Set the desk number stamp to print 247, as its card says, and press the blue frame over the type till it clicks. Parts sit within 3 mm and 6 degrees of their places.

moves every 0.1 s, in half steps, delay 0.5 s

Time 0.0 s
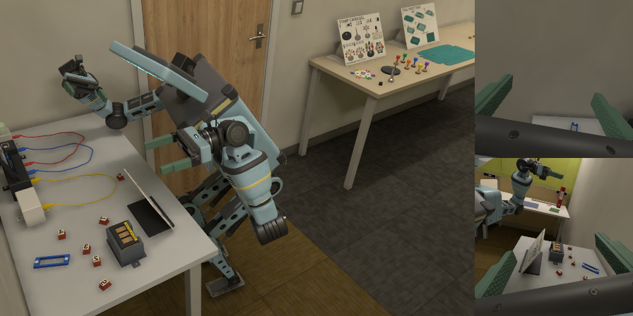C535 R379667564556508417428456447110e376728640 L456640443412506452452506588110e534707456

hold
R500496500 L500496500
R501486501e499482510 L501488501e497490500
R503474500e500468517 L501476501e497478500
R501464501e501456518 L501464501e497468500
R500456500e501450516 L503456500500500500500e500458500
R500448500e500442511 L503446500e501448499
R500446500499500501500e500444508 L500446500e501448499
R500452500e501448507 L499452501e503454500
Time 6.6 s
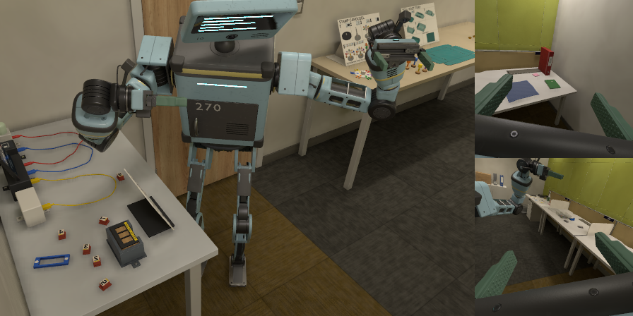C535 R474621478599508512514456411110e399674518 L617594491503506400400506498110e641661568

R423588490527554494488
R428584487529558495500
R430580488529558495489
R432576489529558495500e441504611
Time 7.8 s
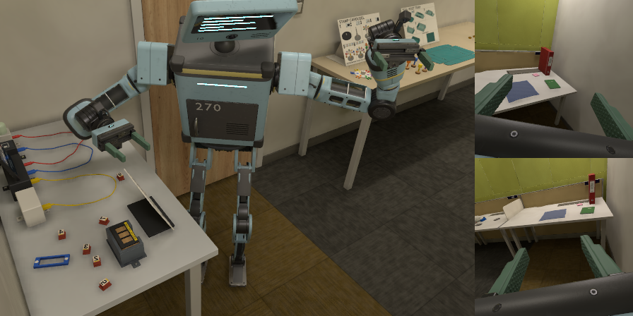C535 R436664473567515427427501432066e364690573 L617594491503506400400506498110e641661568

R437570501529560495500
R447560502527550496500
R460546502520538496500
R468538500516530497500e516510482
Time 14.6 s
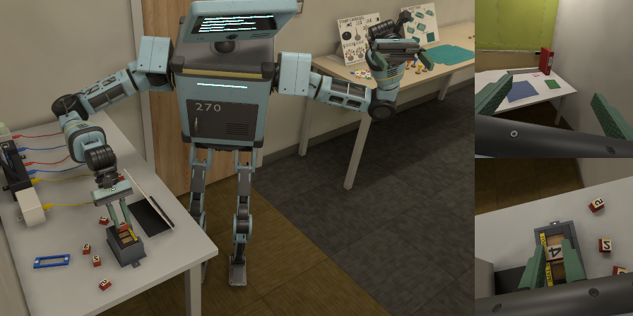C535 R426722463534580451418500443023e363676554 L617594491503506400400506498110e641661568

R500508500
R500508500
R500510500
hold
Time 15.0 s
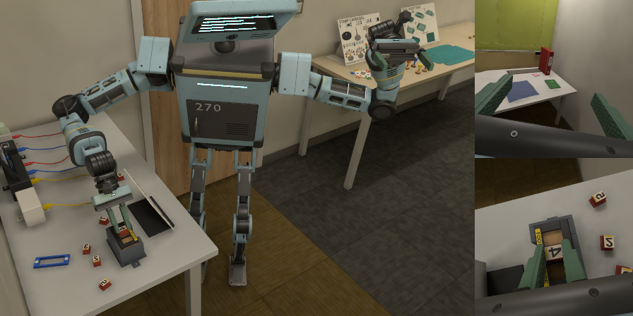C535 R425728464534580451418500443023e364677555 L617594491503506400400506498110e641661568

hold
R500502500500500500513
hold
R500502500
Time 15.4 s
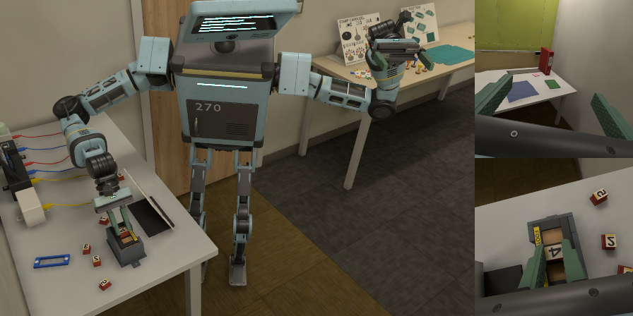C535 R425730464534580451418500443023e364678555 L617594491503506400400506498110e641661568

hold
hold
hold
R497484503
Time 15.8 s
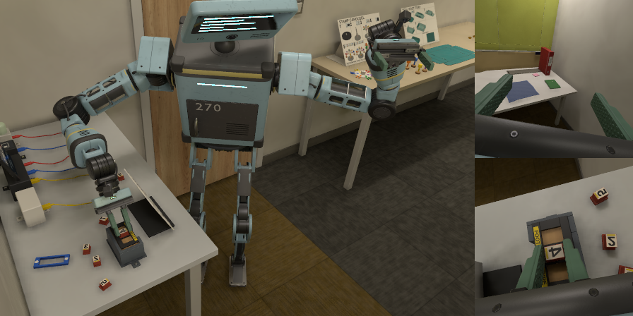C535 R425730464534580451418500443036e364678555 L617594491503506400400506498110e641661568

R495466503500504500500
R484458484503518503500
R473464466509534505503
R465480451513548504500
R459498445515558505504
R460508447515564505500
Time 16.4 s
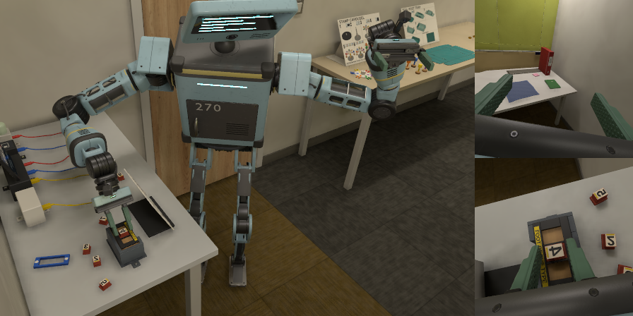C535 R425728464534580451418500443036e364678555 L617594491503506400400506498110e641661568

R467512460516564503503
R472514470517564499500
R476516477517564499500
R478518484516564497500
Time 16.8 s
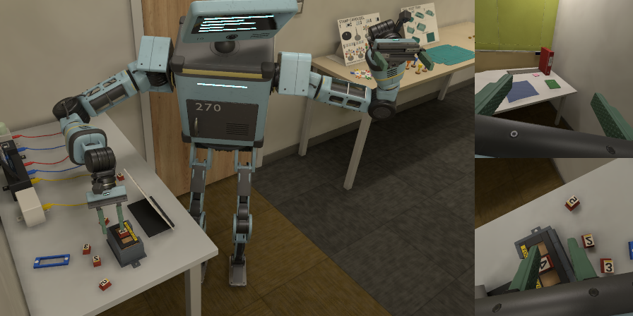C535 R418722456517584449405500468041e366676550 L617594491503506400400506498110e641661568

R481518488516562495500
R485518493515562492500
R490518499513562492503
R492520504512562489500
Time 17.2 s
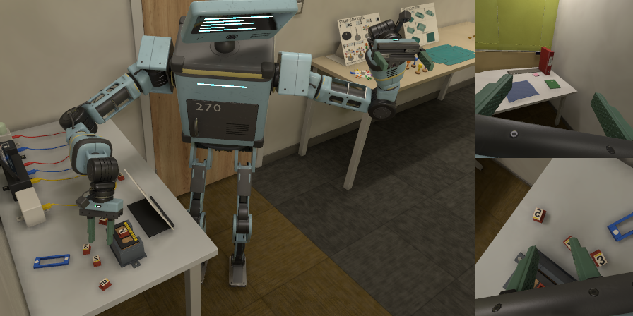C535 R411725448494590458401501516044e375679539 L617594491503506400400506498110e641661568

R495522509512562489500
R499522516510558489500
R504522520506548489500
R503526518502530492500
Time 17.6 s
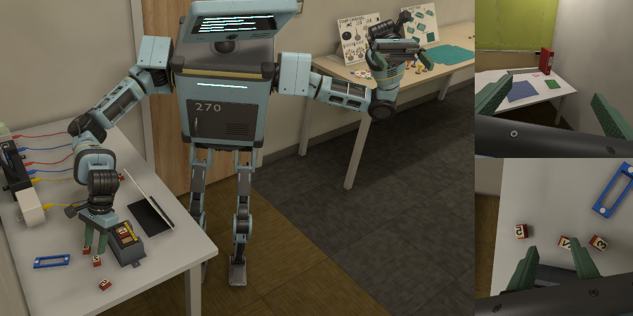C535 R407729445481596477424500565046e387681528 L617594491503506400400506498110e641661568

R499526508501512496500
R497516501
hold
hold
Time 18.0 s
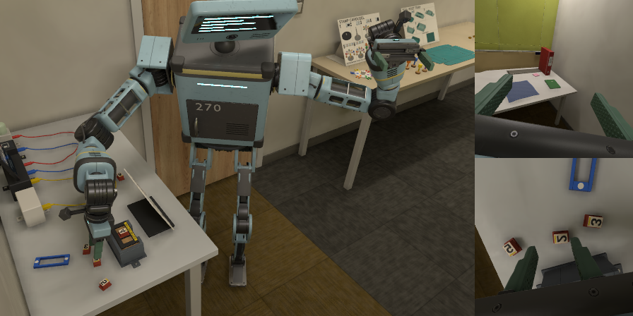C535 R407734449483598492458500591047e392683526 L617594491503506400400506498110e641661568

hold
R497512501
R495524503
R493532502501498503500
